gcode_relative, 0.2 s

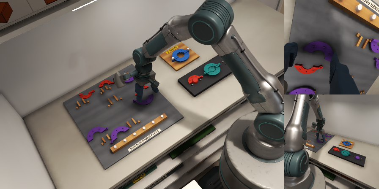R 550 224 48, 0 24 -97, 0 97 24, 81. Base. Camera -142 602 1074, 54 -30 -78, -60 -79 -11

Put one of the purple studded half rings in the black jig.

G91 G1 X-1.3 Y2.3 Z-8.0
